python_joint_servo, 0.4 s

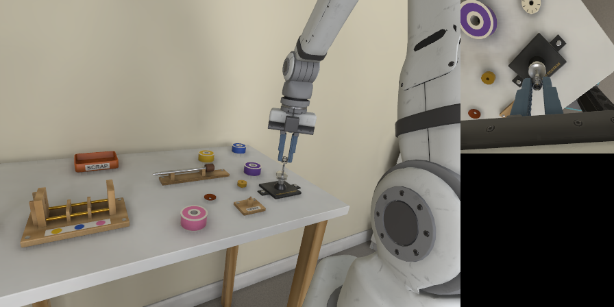R joints 52 18 120 0 43 -159, 326 -343 100, 0 0 -100, -95 -30 0, 14. Torso joints 471. Base. Camera 150 290 324, 45 -83 -34, -86 -50 9
arm.servo_j([0.910, 0.308, 2.093, -0.002, 0.743, -2.784])
arm.gripper.move(0.014)
torso.move(0.471)
base.move(0.000, 0.000, 0.000)

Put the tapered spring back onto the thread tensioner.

arm.servo_j([0.910, 0.335, 2.104, -0.002, 0.705, -2.785])
arm.gripper.move(0.009)
